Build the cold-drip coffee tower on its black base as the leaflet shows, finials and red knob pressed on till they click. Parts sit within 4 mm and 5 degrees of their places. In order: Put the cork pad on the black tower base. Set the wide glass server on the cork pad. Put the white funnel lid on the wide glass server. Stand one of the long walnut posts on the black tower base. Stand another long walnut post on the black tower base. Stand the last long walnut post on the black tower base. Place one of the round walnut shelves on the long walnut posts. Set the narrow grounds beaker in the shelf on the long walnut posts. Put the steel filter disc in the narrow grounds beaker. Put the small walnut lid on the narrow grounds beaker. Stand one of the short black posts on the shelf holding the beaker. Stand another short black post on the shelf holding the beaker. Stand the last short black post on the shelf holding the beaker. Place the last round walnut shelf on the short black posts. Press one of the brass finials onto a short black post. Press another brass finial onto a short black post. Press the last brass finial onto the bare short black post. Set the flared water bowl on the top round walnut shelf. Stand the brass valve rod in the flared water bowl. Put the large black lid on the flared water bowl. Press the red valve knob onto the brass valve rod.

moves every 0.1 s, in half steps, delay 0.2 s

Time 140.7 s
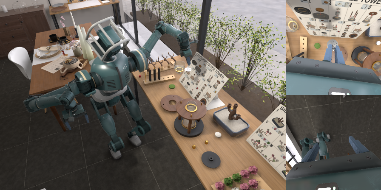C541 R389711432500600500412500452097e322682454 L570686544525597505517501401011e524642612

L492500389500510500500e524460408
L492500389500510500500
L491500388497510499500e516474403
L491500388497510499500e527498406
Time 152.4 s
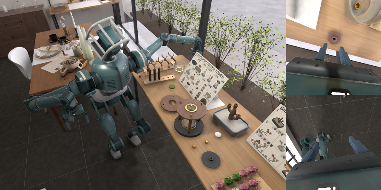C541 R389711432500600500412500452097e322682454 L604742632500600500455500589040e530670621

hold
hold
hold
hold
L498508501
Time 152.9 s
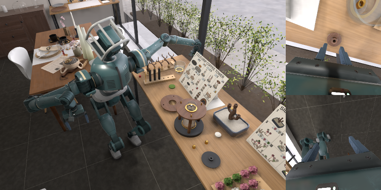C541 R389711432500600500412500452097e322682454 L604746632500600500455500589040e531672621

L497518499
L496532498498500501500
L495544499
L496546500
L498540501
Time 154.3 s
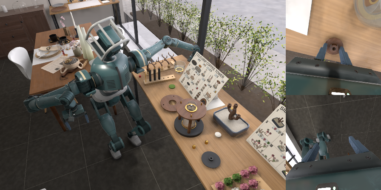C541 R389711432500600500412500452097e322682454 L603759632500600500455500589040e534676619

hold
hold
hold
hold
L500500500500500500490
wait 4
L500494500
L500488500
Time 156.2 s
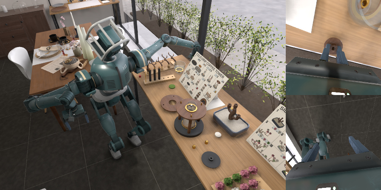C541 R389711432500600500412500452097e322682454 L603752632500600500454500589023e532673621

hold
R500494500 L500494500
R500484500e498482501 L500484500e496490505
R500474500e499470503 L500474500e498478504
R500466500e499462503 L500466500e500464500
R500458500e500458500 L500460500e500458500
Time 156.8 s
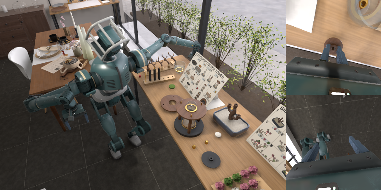C541 R389709432500600500412500452097e322681453 L603750632500600500455500589023e531672621

R500450500e502454499 L500448500e498452501
R500446500e502452496 L500444500e497450502
R500448500e501454497 L500448500e498452501
R500452500e502454499 L500452500e498452501
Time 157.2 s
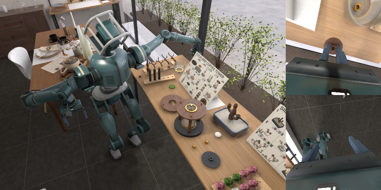C541 R389700432500600500412500452097e322672453 L603740632500600500455500589023e531663621

R500454500e500454500 L500456500e500454500
R500456500e500454500 L500456500e500454500
R500458500e500454500 L500458500e500456500
R500454500e500454500 L500454500e498454501
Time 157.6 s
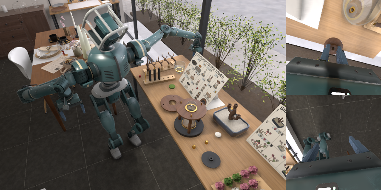C541 R389689432500600500412500452097e322662453 L603729632500600500455500589023e531652621

R500454500e500454500 L500454500e498454501
R500456500e500456500 L500456500e500454500
R500456500e500456500 L500456500e500454500
R500454500e500454500 L500454500e500454500
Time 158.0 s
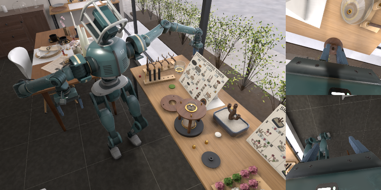C541 R389679432500600500412500452097e322652453 L603719632500600500455500589023e531643621

R500456500e500454500 L500454500e498454501
R500456500e500454500 L500456500e498454501
R500454500e500454500 L500456500e500454500
R500456500e500454500 L500456500e500454500
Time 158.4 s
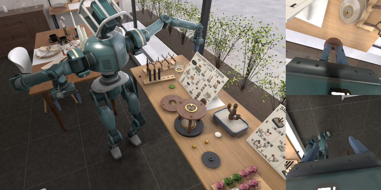C541 R389669432500600500412500452097e322642453 L603710632500600500455500589023e531633621

R500462500e498456504 L502462499e500456500
R500472500e496460505 L500470500e502462499
R500482500e498474504 L500482500e499478498
R500490500 L500492500e499488498
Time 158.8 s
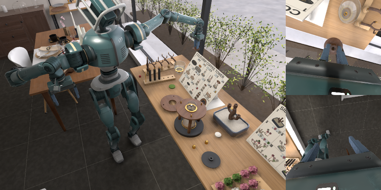C541 R389659432500600500412500452097e322632453 L603700632500600500455500589023e531623621

Le497496499
hold
hold
hold
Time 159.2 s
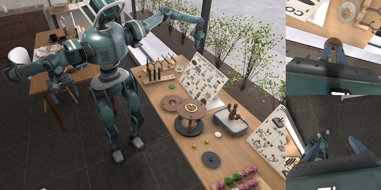C541 R389657432500600500412500452097e322628454 L603698632500600500455500589023e531619621

B501499501
B503496505
B505492510
B508487516
B511482521
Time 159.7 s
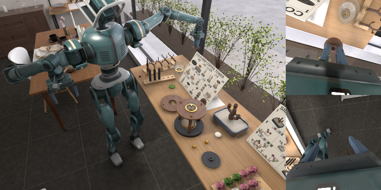C541 R390657432500600500413500451097e322628452 L602698632500600500454500589023e530620621

B514478526
B516475531
B518472535
B520470538
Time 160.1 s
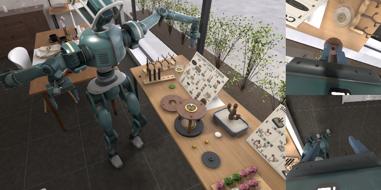C541 R393657421500600500416500446097e325628438 L593698635500600500449500586023e522620619

B522467540
B523465543
B524464544
B524464545
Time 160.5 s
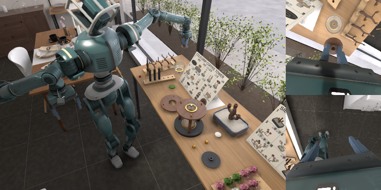C541 R402657404500600500423500437097e332628413 L576698638500600500439500579023e507619615

B524464545
B524465545
B523466543
B521467540
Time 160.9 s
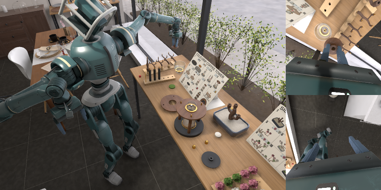C541 R414657384500600500432500427097e344628383 L555698640500600500429500570023e490619607

B520469538
B518472535
B516476531
B514479526
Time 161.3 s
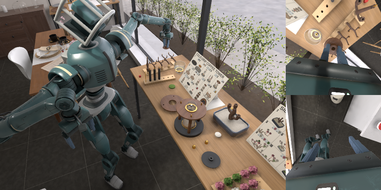C541 R428657367500600500442500419097e358628358 L535698639500600500421500561023e475620599

B511483521
B508487515
B505492510
hold
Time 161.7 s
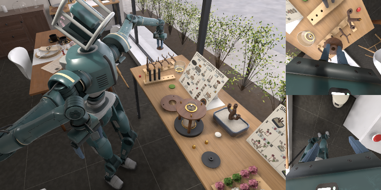C541 R439657357500600500449500414097e370628342 L523698637500600500416500554023e467619592

hold
hold
hold
hold
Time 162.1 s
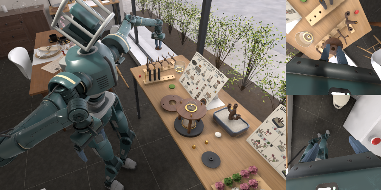C541 R441657356500600500450500413097e372628339 L520698637500600500415500553023e465619591

hold
hold
L503500485
L506498467
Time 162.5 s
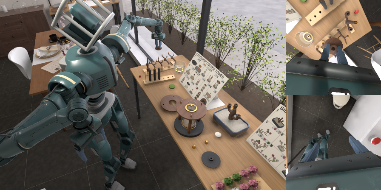C541 R441657356500600500450500413097e372628339 L520698637500600500415500553023e465619591

L512496440
L515496418
L518498402500502500500
L519498397
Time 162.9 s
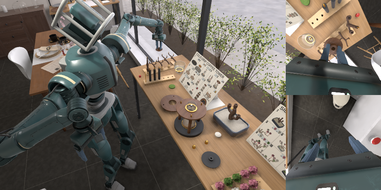C541 R441657356500600500450500413097e372628339 L522698629500600500415500553023e462617591

L521496396
L520496394e495492499
L520498394e502498499
L521498396e511502499
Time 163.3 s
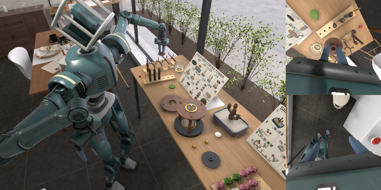C541 R441657356500600500450500413097e372628339 L526697607500600500415500553023e459611590

L521498396500502500500e518506499
L520498394e521510500
L520498394
L519498397
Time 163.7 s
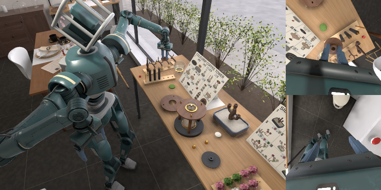C541 R441657356500600500450500413097e372628339 L531696584500600500416500554023e461612590

L519498397
L521498396
L520498394
L520498394499502498500
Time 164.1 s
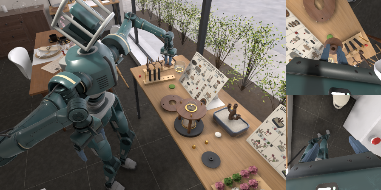C541 R441657356500600500450500413097e372628339 L535696561500600500416500554023e469616589

L521498396
L521498396
L520498394
L520498394
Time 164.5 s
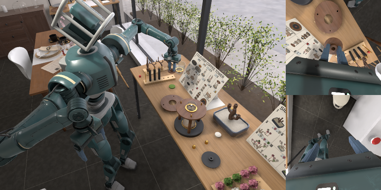C541 R441657356500600500450500413097e372628339 L539695538500600500416500555023e482627586

L521498396e574552439
L521498396
L519498397
L518500395
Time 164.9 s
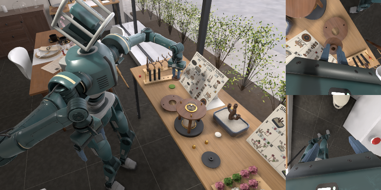C541 R441657356500600500450500413097e372628339 L544695515500600500416500555023e498641575

L520498394
L521498396497500499500
L519498400
L516498408
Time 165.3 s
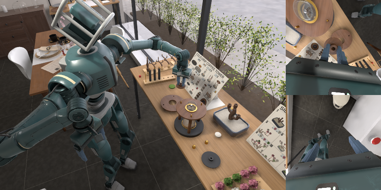C541 R441657356500600500450500413097e372628339 L548694492500600500417499555023e512649558

L512498433
L507498457
L504500479
L501500495500502500500
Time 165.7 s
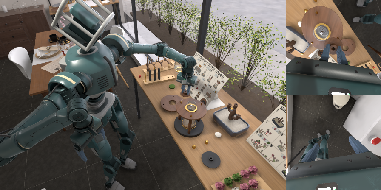C541 R441657355500600500450500413097e372628339 L552693473500600500417500555023e520652541

hold
hold
hold
L504502495
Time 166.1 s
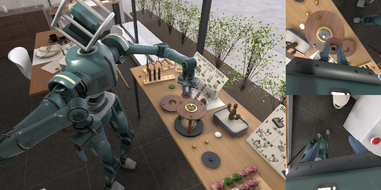C541 R441657356500600500450500413097e372628339 L553693470500600500417500556023e521652538

L509506492
L518514483
L524518477
L527522475
L526524476
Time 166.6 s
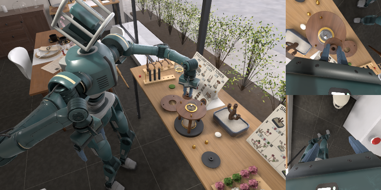C541 R441657356500600500450500413097e372628339 L555695468500600500417500556023e521652536

L520528482
L512528489
L506524494
L502518499
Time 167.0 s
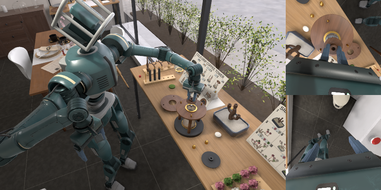C541 R441657356500600500450500413097e372628339 L560700463500600500417500556023e522653529

L500512500
L500508500
hold
hold
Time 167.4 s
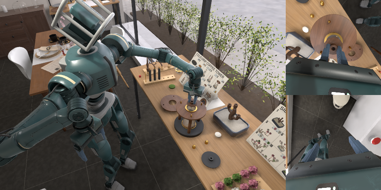C541 R441657356500600500450500413097e372628339 L561704463500600500417500556023e522655528

hold
L498500501500500500515
L498500501500500500513
L500500500
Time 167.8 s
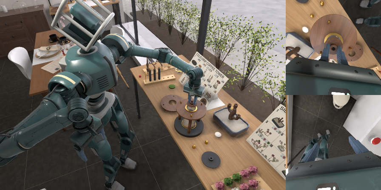C541 R441657356500600500450500413097e372628339 L561705463500600500417500556024e522655528

hold
hold
hold
L500488500
L498476501
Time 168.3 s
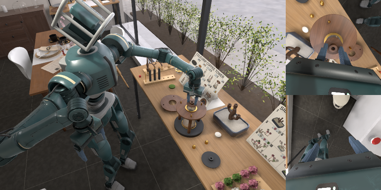C541 R441657356500600500450500413097e372628339 L561705463500600500417500556036e522655528

L498460508500496500500
L494450522500490500500
L487462546500482500500
L480484569500472500500
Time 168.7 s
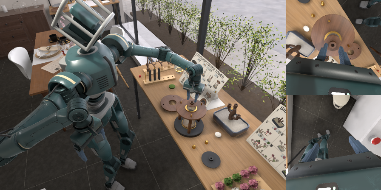C541 R441657356500600500450500413097e372628339 L560698464500600500416500554036e522653529

L474502584500466500500
L472508592500464500500
L472512592500462500500
L472512592501462502500
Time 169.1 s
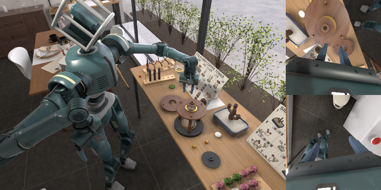C541 R441657356500600500450500413097e372628339 L556696479501600500406501535036e519652543

L471512595501462502500
L473512594500462500500
L472512592500464500500
L472512592500464500500
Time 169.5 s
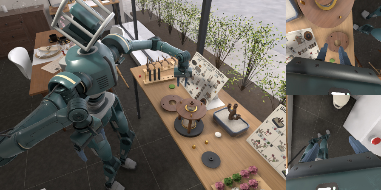C541 R441657356500600500450500413097e372628339 L549698500500600500400500506036e509649561

L472512592500462500500
L472512592501462502500
L473510594501464502500
L473510594500464500500
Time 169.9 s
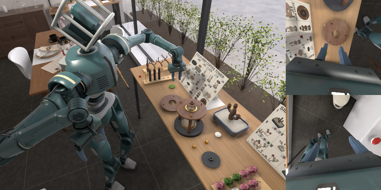C541 R441657356500600500450500413097e372628339 L543701520501600500403500477036e496641577

L470512593500462500500
L470512593500462500500
L473512594500462500500
L475512593500462500500
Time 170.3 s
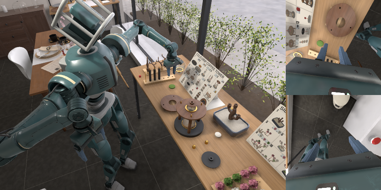C541 R441657356500600500450500413097e372628339 L537704541500600500413500451036e482627586

L472512592500462500500
L472510592500464500500
L471512595500462500500
L472512592498462501500
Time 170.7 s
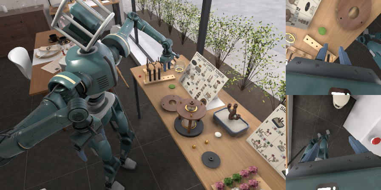C541 R441657356500600500450500413097e372628339 L531707561500600500431500428036e472615588

L472512592500464500500
L472512592500464500500
L474510588500464500500
L478510582500466500500e486502503
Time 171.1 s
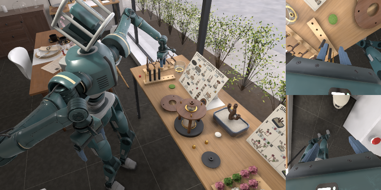C541 R441657356500600500450500413097e372628339 L524709582500600500454500411036e465608588

L482508561500474500500e489506504
L488506539500484500500
L495502519
hold
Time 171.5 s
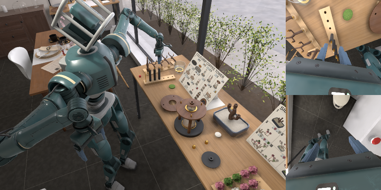C541 R441657356500600500450500413097e372628339 L520711597500600499475499403036e462608589

hold
hold
hold
L500508500
L499518498
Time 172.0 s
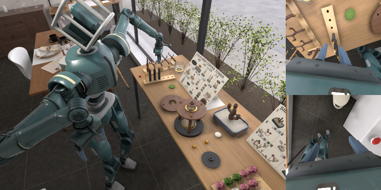C541 R441657356500600500450500413097e372628339 L519711599500600499476499403036e462608589

L497534499
L498546501
L500556500
L500560500
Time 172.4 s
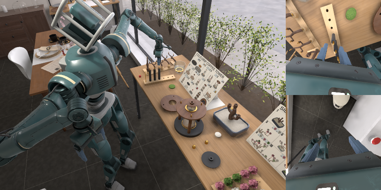C541 R441657356500600500450500413097e372628339 L519717599500600499476499403036e463609589

L500560500
L500556500
L500550500
L500542500
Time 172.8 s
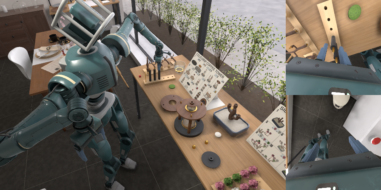C541 R441657356500600500450500413097e372628339 L519730598500600499476499403036e470616589

L498528501
L498514501
L500504500
L502502499
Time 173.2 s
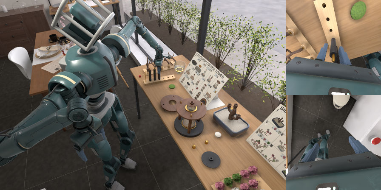C541 R441657356500600500450500413097e372628339 L519738599500600500476500403036e474622588

hold
hold
L500500500500498500476
hold
hold
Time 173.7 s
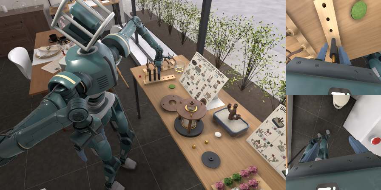C541 R441657356500600500450500413097e372628339 L519738598500600500476500403036e475622588

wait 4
L500500500500500500490
hold
hold
hold
